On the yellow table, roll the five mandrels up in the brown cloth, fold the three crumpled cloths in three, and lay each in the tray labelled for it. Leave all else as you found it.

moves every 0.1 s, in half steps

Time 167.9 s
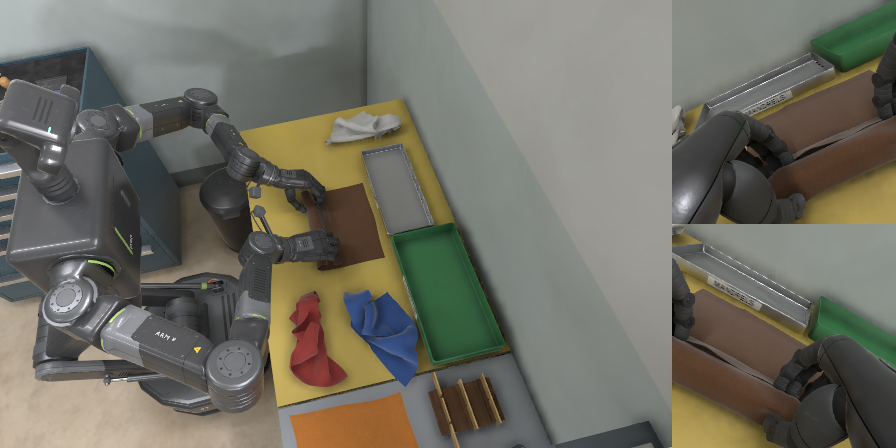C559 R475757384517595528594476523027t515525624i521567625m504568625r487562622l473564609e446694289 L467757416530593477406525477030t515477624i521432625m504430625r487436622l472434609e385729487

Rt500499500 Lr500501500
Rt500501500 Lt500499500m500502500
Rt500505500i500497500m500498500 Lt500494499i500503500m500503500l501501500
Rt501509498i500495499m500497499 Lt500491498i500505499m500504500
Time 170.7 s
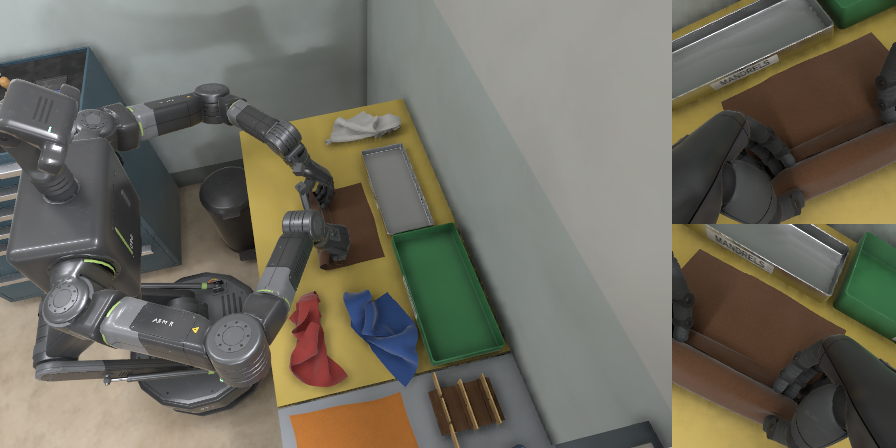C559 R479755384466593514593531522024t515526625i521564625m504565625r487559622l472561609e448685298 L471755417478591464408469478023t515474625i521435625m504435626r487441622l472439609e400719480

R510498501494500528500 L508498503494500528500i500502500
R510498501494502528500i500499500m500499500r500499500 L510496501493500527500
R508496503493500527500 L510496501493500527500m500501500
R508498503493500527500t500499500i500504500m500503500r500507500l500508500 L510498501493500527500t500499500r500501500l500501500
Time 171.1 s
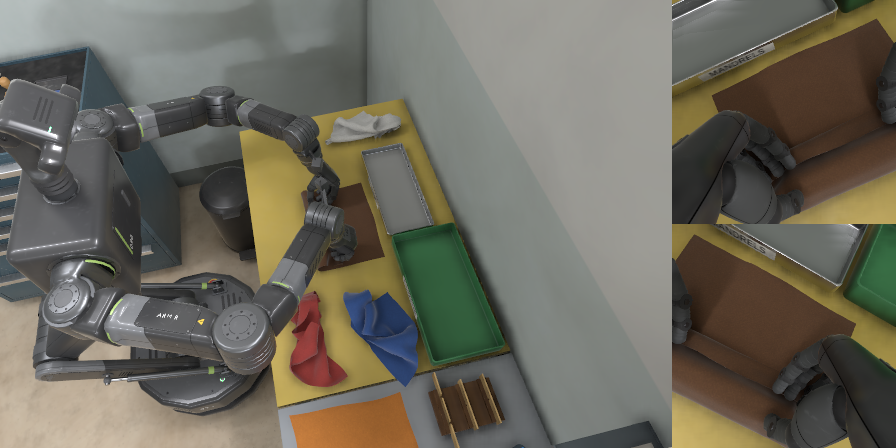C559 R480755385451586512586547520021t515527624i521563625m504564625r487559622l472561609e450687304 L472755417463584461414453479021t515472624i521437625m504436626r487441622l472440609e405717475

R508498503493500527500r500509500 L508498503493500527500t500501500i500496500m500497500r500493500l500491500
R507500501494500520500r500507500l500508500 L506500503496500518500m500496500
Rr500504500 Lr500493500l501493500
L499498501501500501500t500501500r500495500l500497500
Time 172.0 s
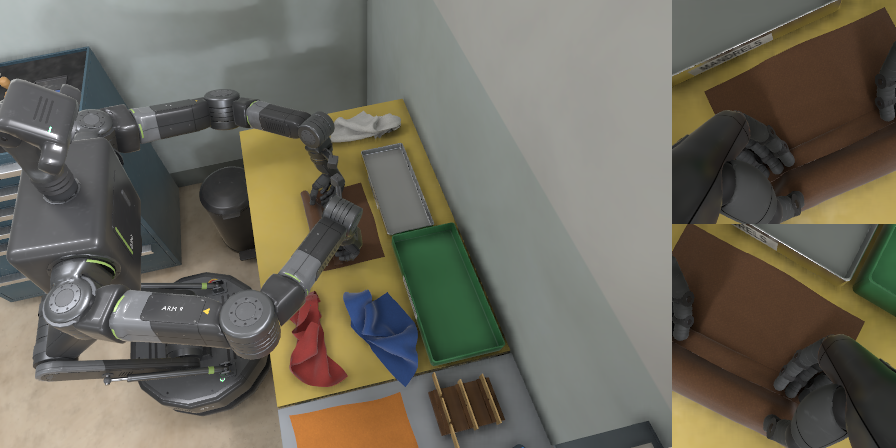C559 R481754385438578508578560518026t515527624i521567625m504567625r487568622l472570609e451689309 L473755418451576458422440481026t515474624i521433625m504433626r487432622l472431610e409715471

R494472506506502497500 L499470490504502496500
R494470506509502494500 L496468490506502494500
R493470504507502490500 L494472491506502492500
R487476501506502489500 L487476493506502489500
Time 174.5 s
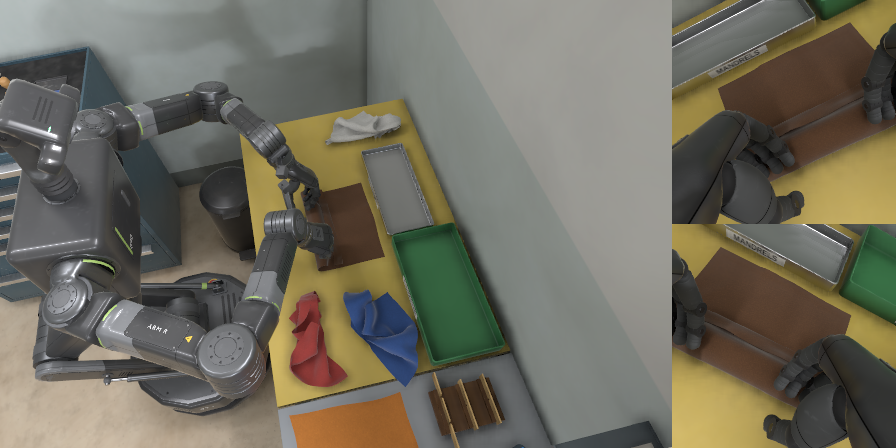C559 R468750384465592518592531522026t515526624i521567625m504567625r487568622l472570609e447683292 L461750413477592468408469477026t515474624i521433625m504433626r487432622l472431610e399718482

R497504500e501496507 L500506500
R497506500 L500506500
R500504500 L499506499501502499500
R500504500 L497504500
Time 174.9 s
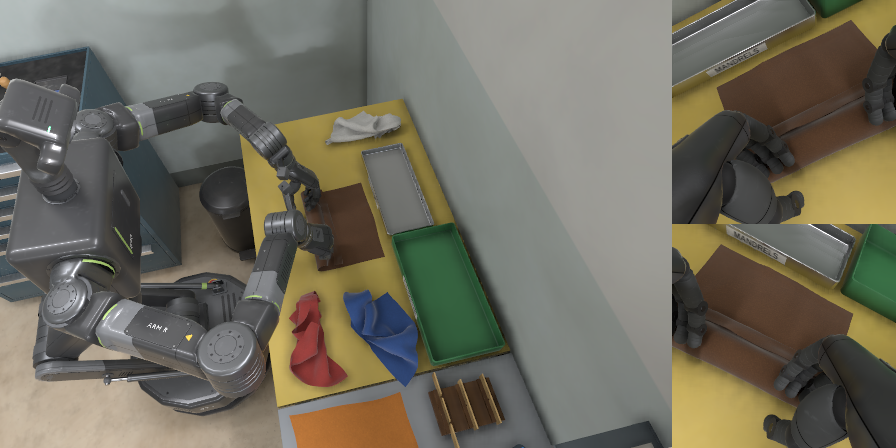C559 R468751384465592518592531522026t515526624i521567625m504567625r487568622l472570609e447683293 L461752413477592468408469478025t515474624i521433625m504433625r487432622l472431610e399718482

R499504499 L496504499
R497496500 L497496500
hold
Rm499501501 L500496500m499498500
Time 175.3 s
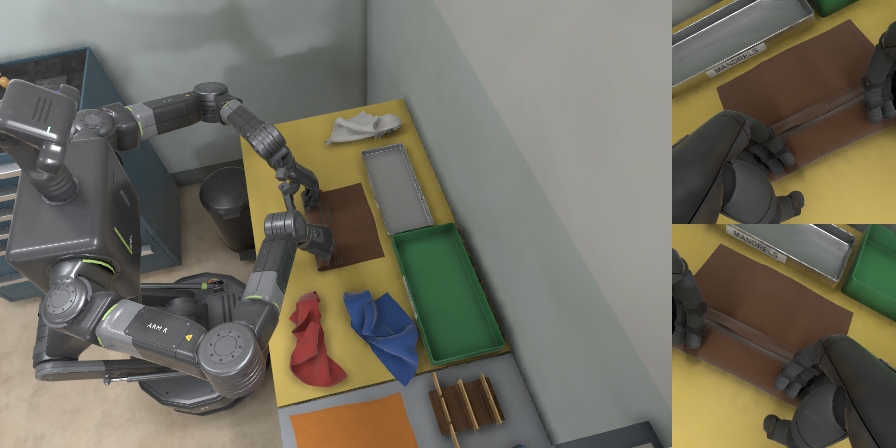C559 R468752384465592518592531522026t515526624i521567625m504567625r487568621l472570609e447683293 L461752413477592468407470478025t515474624i521433625m504433625r487432622l472431610e398718482

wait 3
Lm500499501
R499500499
hold
L497500500m501499500
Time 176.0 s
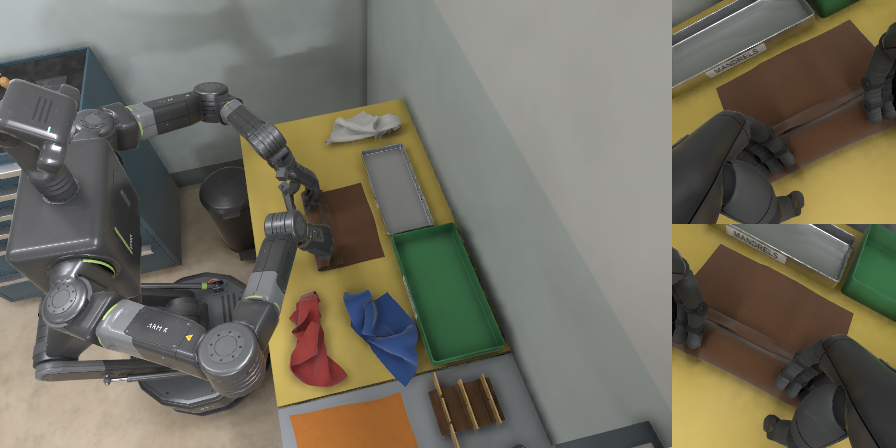C559 R468752384465592518592531522026t515526624i521567625m504567626r487568621l472570609e447683293 L461752413477592468407470478025t515474624i521433625m504433625r487432622l472431610e398718482

R500500500m501500500 L500500500
R503500503 L503500500
R506500503 L506500500
R506500503m500501500 L507498501
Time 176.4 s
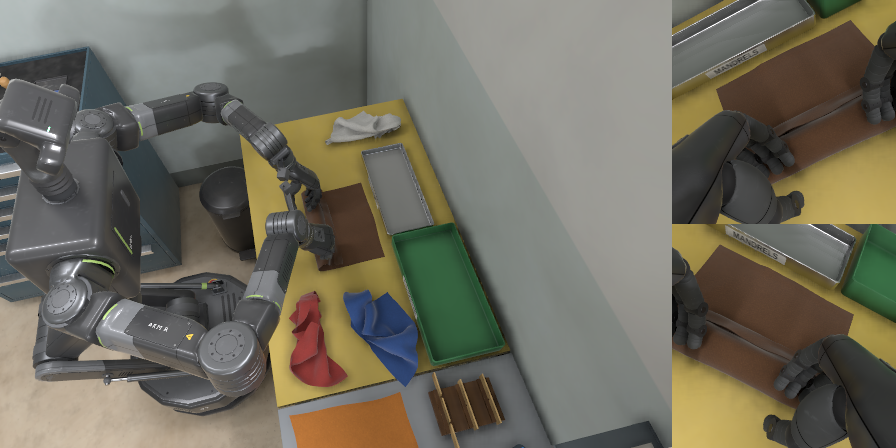C559 R469752384465592518592531522026t515526624i521567625m504567625r487568621l472570609e447683293 L462752413477592468407470478025t515474624i521433625m505434625r487432622l472431610e399718481

R507500501 L506498503
R507498501 L506500503m499498501
R507498501 L506500500
R504500501 L507500501m499497501
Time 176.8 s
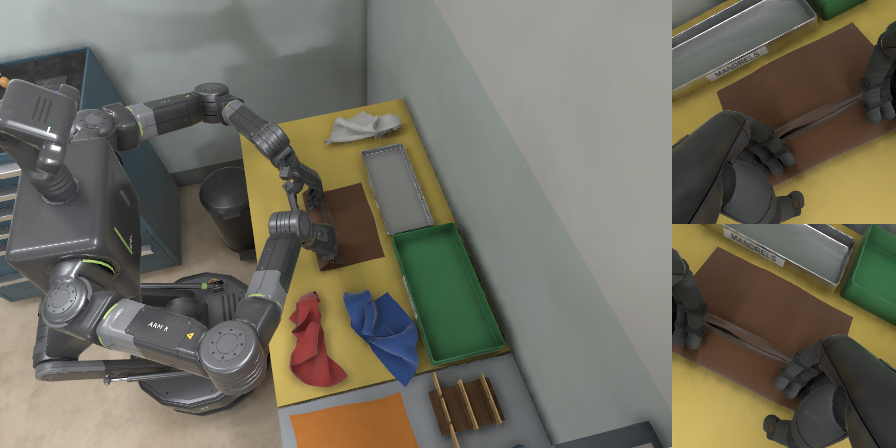C559 R470752384465592518592531522026t515526624i521567625m504566625r487567621l472570609e447683294 L463752413477592468407470478025t515474624i521433625m504434625r487432622l472431610e399718481

R506500503m500502500 L507498501
R507500501r500501500 L506500503m500496502
R507500501 L506500503m500495502
R507500501m499503501 L506500503
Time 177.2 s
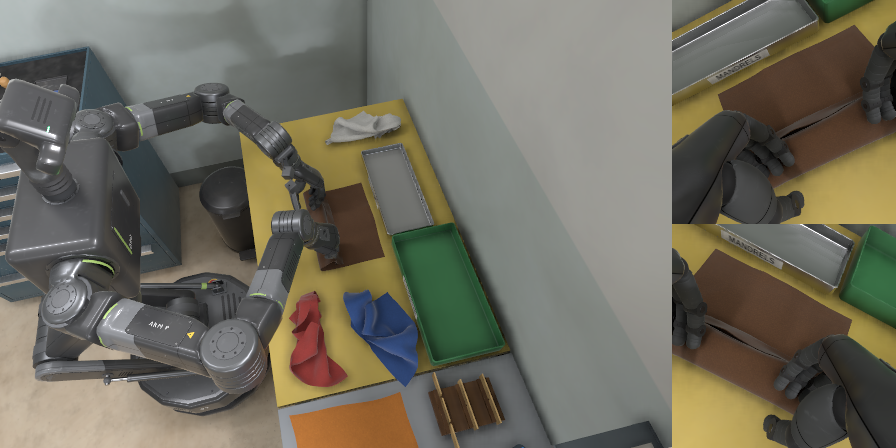C559 R472752385465592518592531522025t515526624i521567625m504566624r488567621l472570609e447683294 L465752414477592468407470478025t515474624i521433625m504435625r487432622l472431610e400718480

R507498501r500502501 L507500501
R507500501m499504502 L507500501m499494502
R507500501r500503501 L507500501m499493502
R506500503 L506500503
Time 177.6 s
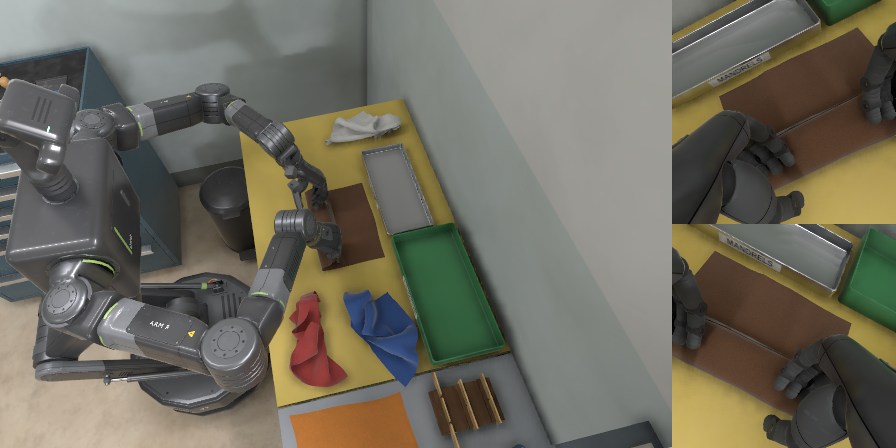C559 R473752385465592518592531522026t515526624i521567625m504567625r488568622l472570609e447684295 L466752414477592468407470478025t515474624i521433625m504433625r487432622l472431610e400718480

R504500501 L506500503
R506500500 L506500503
R507500501m500503501r500501500 L506500503
R507500501 L507500501
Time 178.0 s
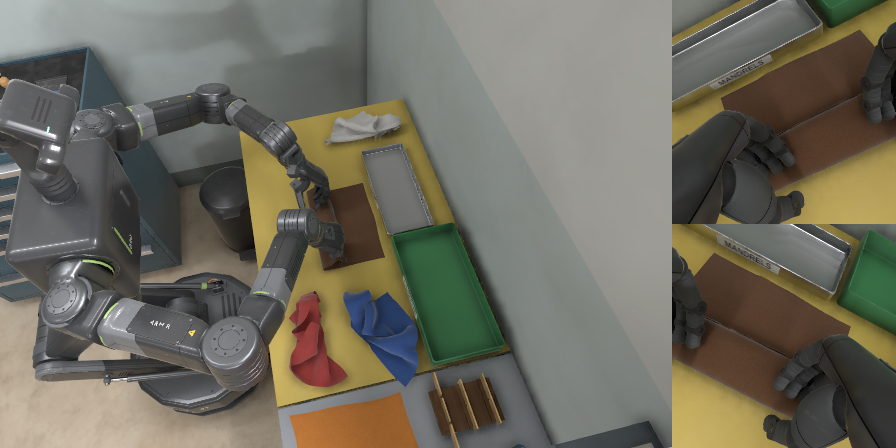C559 R474752385465592518592531522026t515526624i521567625m504567625r488569622l472570609e448684296 L467751414477592468407470478026t515474624i521433625m504432626r487432622l472431610e401718479

R507500501 L507500501
R506498500 L506500503m500496501
R507500501m500503501 L506500503
R507500501r500500501 L506500503
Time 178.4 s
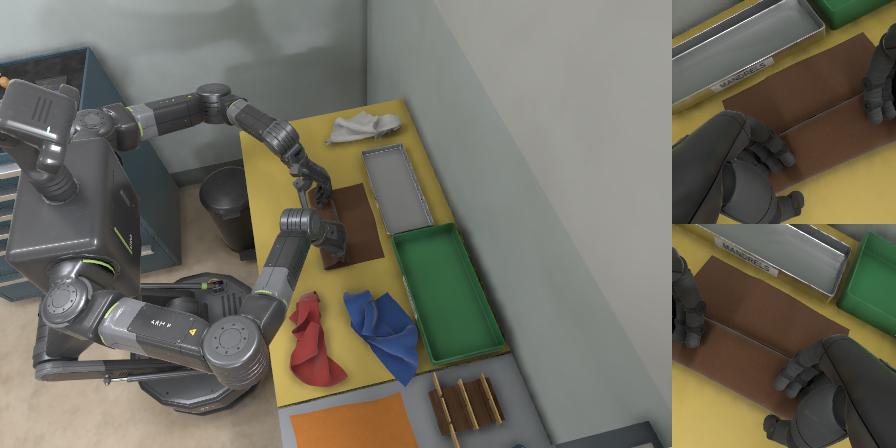C559 R476752386465592518592531522026t515526624i521567625m504568626r488569622l472570609e448684296 L469751415477592468407470478026t515474624i521433625m504432626r487432622l472431610e401717479

Rr500499500 L504500501m500497501
hold
hold
Lm500498501
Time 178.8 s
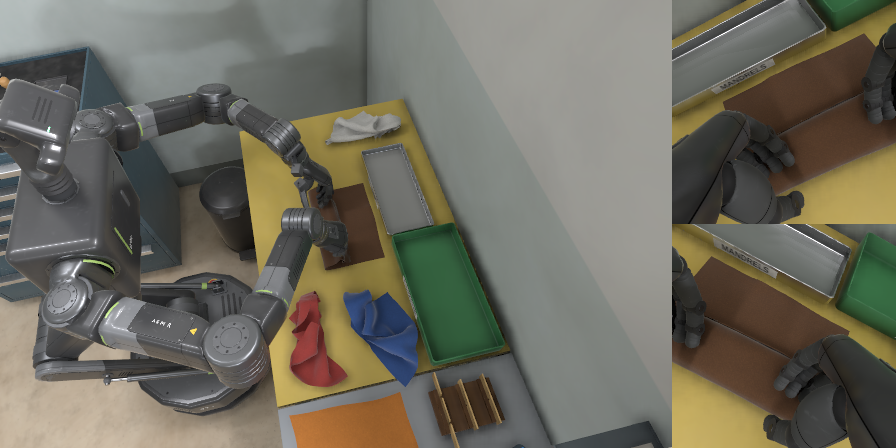C559 R477752386465592518592531522026t515526624i521567625m504568626r488568622l472570609e448684297 L470751415477592468407470478026t515474624i521433625m504431626r487432622l472431610e402717479

hold
R500500500m500502501
R501500501 L503500500
R504500501 L504500501m500498500
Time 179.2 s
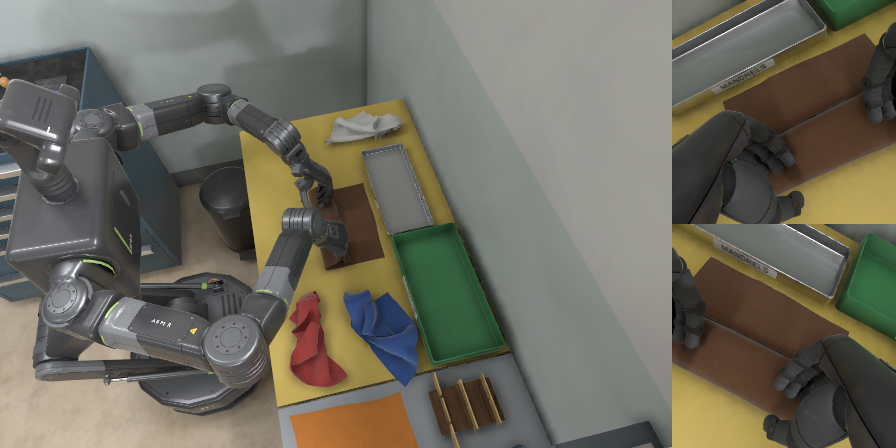C559 R477752386465592518592531522026t515526624i521567625m504567626r488568622l472570609e448684297 L470751415477592468407470478026t515474624i521433625m504432626r487432622l472431610e402717479

R504498501 L506498500
R506500500m500502500 L506500500
R504500501 L506498500m500498501
R506500503 L506498503
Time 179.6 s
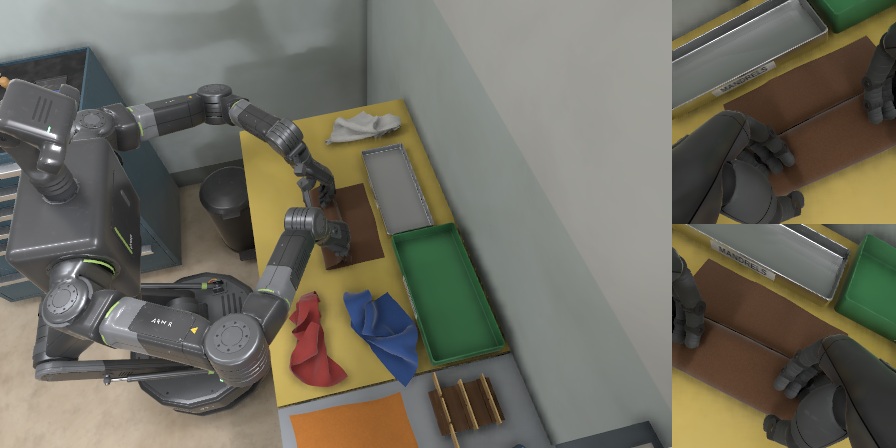C559 R478752386465592518592531522026t515526624i521567625m504567625r488568622l472570609e448684297 L471751415477592468407470478026t515474624i521433625m504433625r487432622l472431610e402717478

R506498503 L506498503
R506500503 L507500501
R506500500 L506500500
R506500500 L506498500
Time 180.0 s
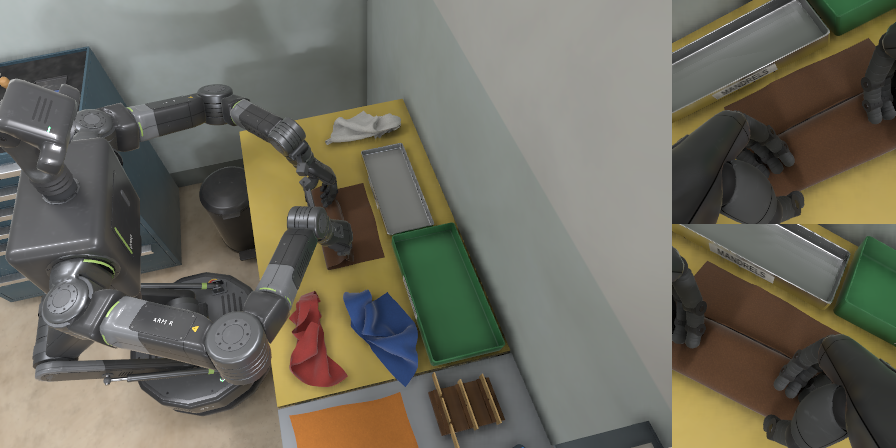C559 R480752386465592518592531522026t515526624i521567625m504567625r488568622l472570609e448684298 L473751416477592468407469478026t515474624i521433625m504433625r487432622l472431610e403717478

R506500500 L506498503
R506500503 L506500503
R506498503 L506500503m499498501
R506500503m499503501 L506500500
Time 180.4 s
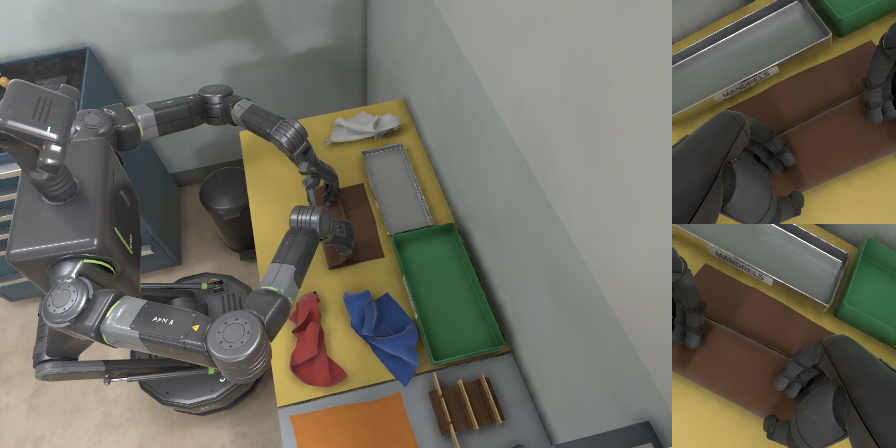C559 R481752387465592518592531522026t515526624i521567625m504567625r488568622l472570609e449685299 L474751416477592468407469478026t515474624i521433625m504433625r487432622l472431610e403717477

R506500500 L507498501
R506500500 L506500503
R506500500 L506500503
R507500501 L504500501
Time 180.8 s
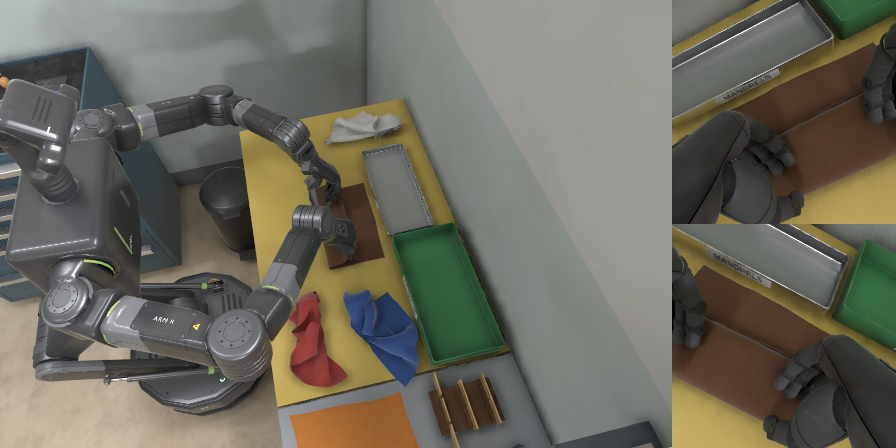C559 R482752387465592518592531522026t515526624i521567625m504567625r488568622l472570609e449685299 L475752416477592468407470478025t515474624i521433625m504434625r487432622l472431610e404717477

R507500501 L506498500
R507498501 L507498501
R504498501 L507500501m500496500
R504500501 L506500503
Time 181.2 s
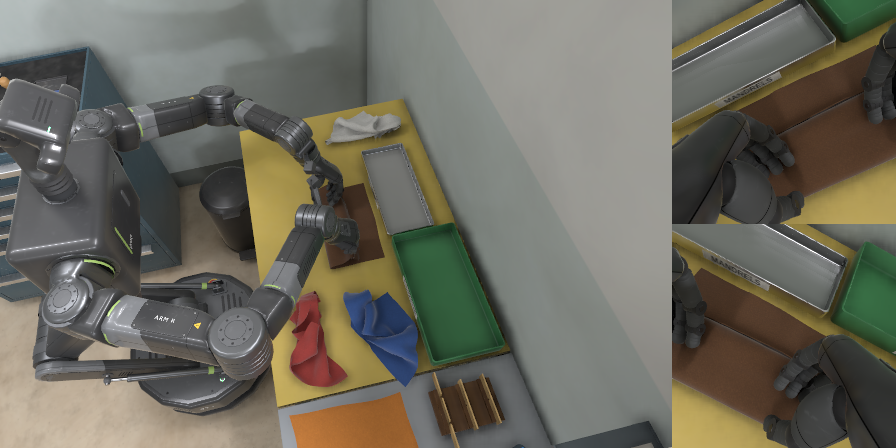C559 R484752387465592518592531522026t515526624i521567625m504567625r488568622l472570609e449685300 L477752417477592468407469478025t515474624i521433625m504433625r487432622l472431610e404716476

R504500501m500502501 L504500501
R506500500 L504498501
R504498501 Lm500497501
Lm500497502
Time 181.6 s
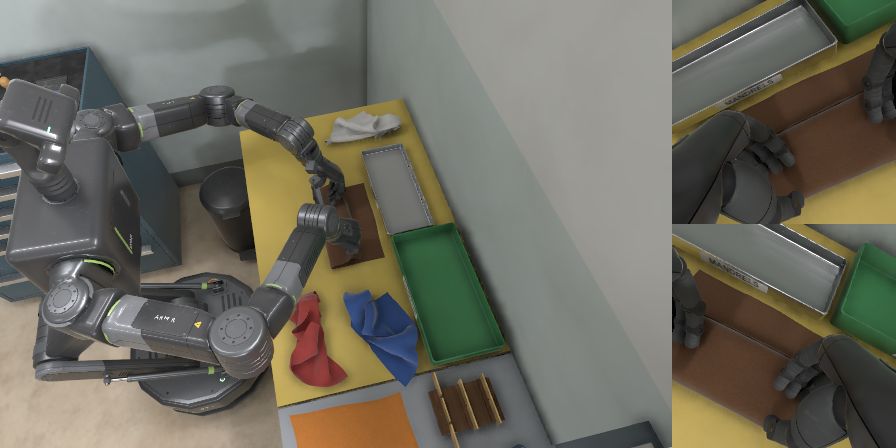C559 R485752388465592518592531522026t515526624i521567625m504567625r488568622l472570609e449685301 L478751417477592468407470478026t515474624i521433625m504432625r487432622l472431610e405716475

Rm500503501
hold
Lm500498501
R499496499t500494500i500505500m500509501r500506500l500506500 L500496500499500501500t500506500i500494500m500492500r500494500l500494500
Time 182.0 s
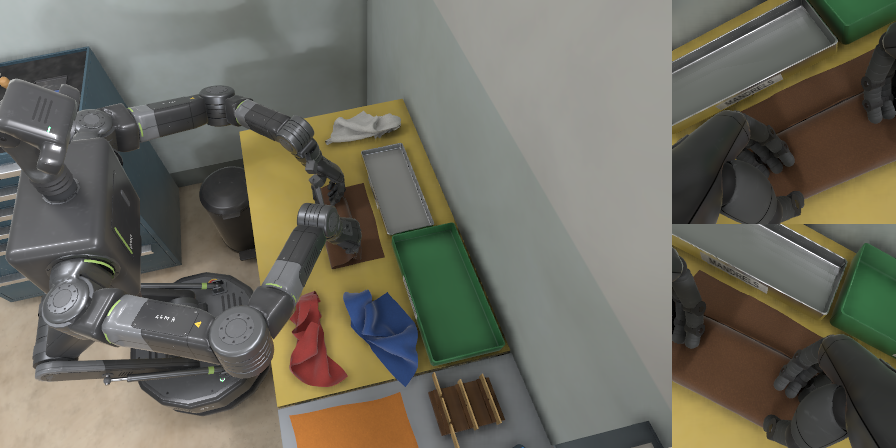C559 R485752388465592518592531522026t515526624i521568625m504568626r488568622l472570609e449685301 L478751417477592468407470478026t515474624i521433625m504432626r487432622l472430610e405716475

R500490500t500491500i500509500m500514500r500509500l500509500 L500492500t500509500i500491500m501487500r500491500l500491500
R501484501m500514500 L503484500499498501500m501486500
R504480501499500501500m500510500 L506480500499498504500m500490500
R508482503499500504500i500501500m500503500 L510482501m500497500
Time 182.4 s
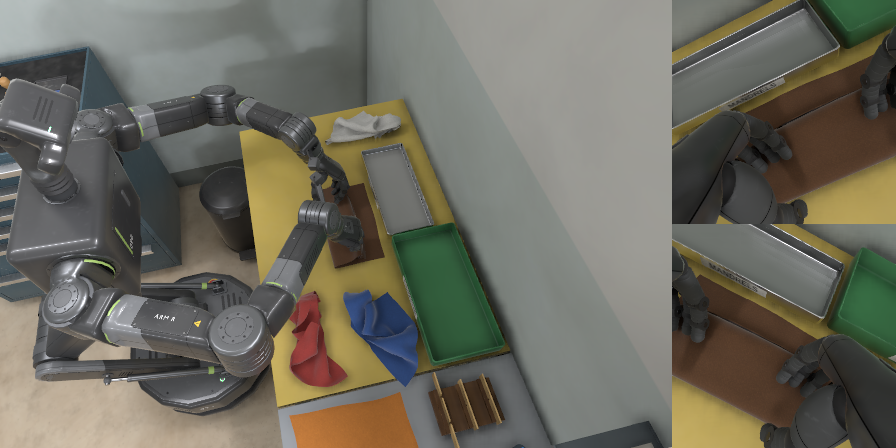C559 R486749388464592518592532522047t515518624i521576625m504582626r488576622l472578609e449684301 L479749417476591467408467477046t515482624i521424625m505418626r487423622l472422610e406715475

R516486504500500506500m500497500 L514488503497500506500m499503500
R523492506499500507500m500494500 L523494506499500507500m500506500
R530496507499500507500 L531496509497500508500
R534496509499500507500 L535496507499500507500
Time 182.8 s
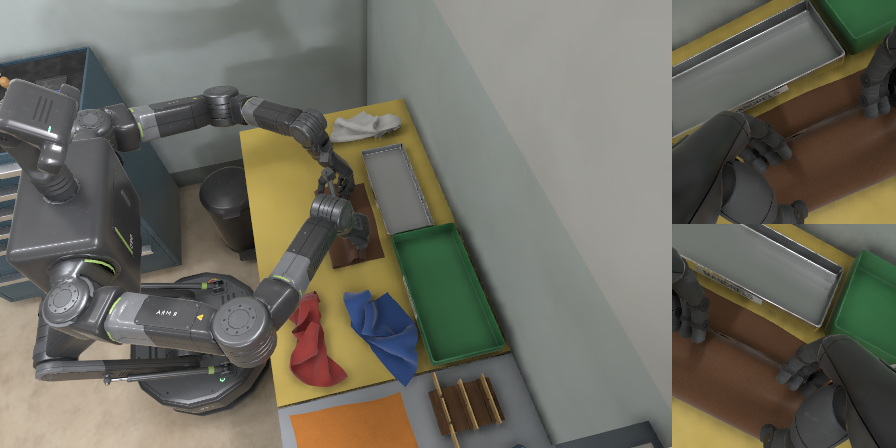C559 R490748389460590517591536522045t515517624i521576625m504578626r488577622l472578609e450685305 L483748418472590466410463478044t515483624i521424625m504422626r487423622l472422610e409713472

R537498509499500507500 L537496509499500507500
R534498509499500507500 L532498507500500506500
R531502509497500506500 L530502507499500504500
R524510507499500504500 L524510507499500504500
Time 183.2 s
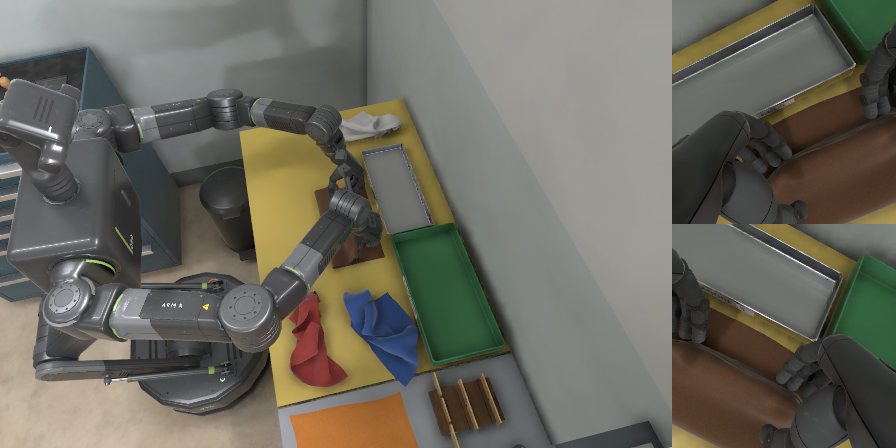C559 R497748391456588516589541522044t515517624i521576625m504577626r488577622l472578609e451687312 L490748420467588465411459479044t515483624i521424625m504423626r487423622l472422610e413711466

R518520504 L520518506
R511526503 L511526503
R506524500500500500500 L503526500500500500500
R500520500 L500522500
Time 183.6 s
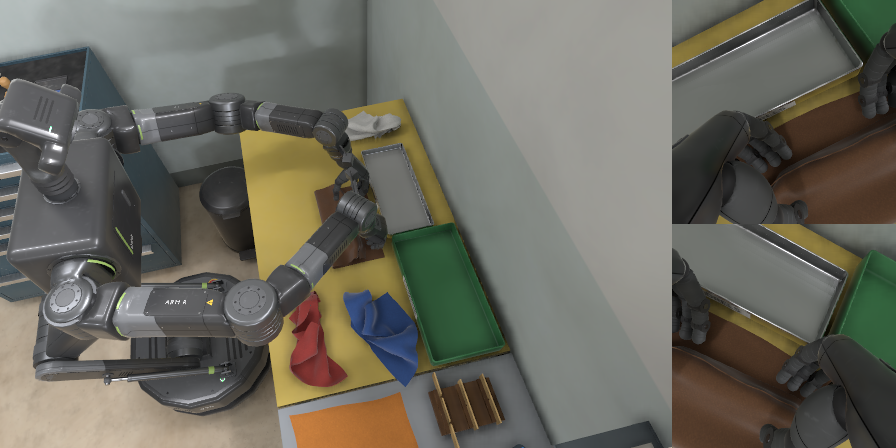C559 R500753391455588516588542522044t515517624i521576625m504577626r488577622l472578609e451690315 L492753420466587465412457479044t515483624i521424625m504423626r487423622l472422610e414711463

R497516500 L499516501
R497512500 L497510500
hold
L497500500
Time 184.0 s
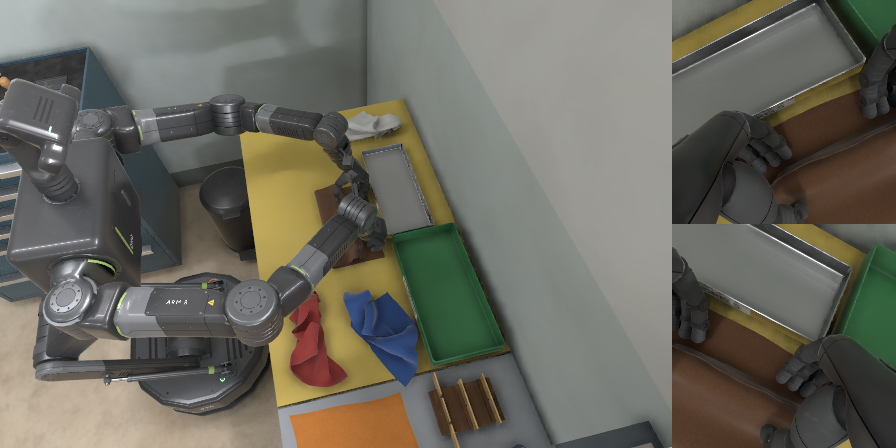C559 R500755391455588516588542522044t515517624i521576625m504577626r488577622l472579609e451691316 L492755420466587465412457479044t515483624i521424625m504423626r487423622l472422610e414713463

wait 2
R496496499 L496496499
R493492499 L493494499
R490490499 L490494499
R487492498 L487494498
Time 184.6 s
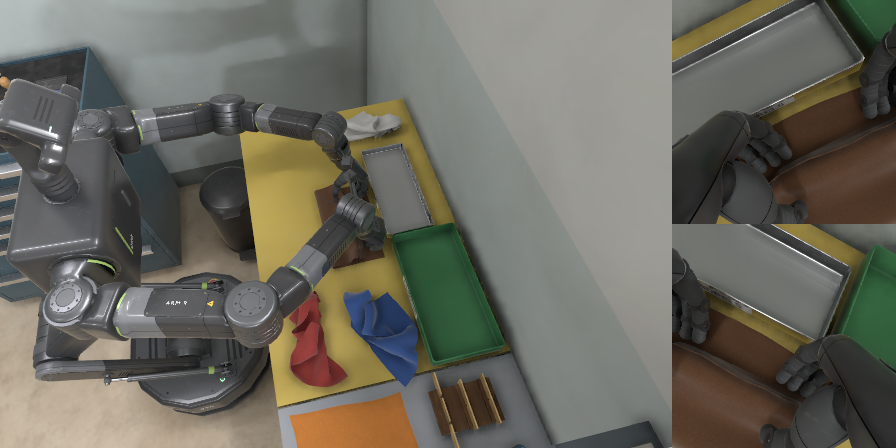C559 R499754391455588516588542522044t515517624i521576625m504577626r488577622l472579609e451691315 L492755420466587465412457479044t515483624i521424625m504423626r487423622l472422610e414713463

R484494496 L484494496
R483496494 L482494496
R483496494 L482496496
R482498496 L482498496
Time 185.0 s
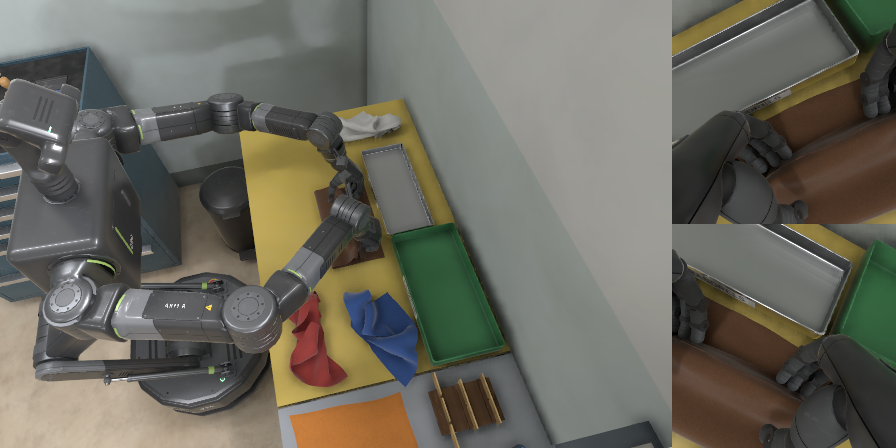C559 R496754390455588516588542522044t515517624i521576625m504577626r488577622l472579609e451690312 L489754419466587465412458479044t515483624i521424625m504423626r487423622l472422610e412714465

R480498497 L482498496
R482498496 L482498496
R482498496 L482498496
R482498496 L480498494e494498511
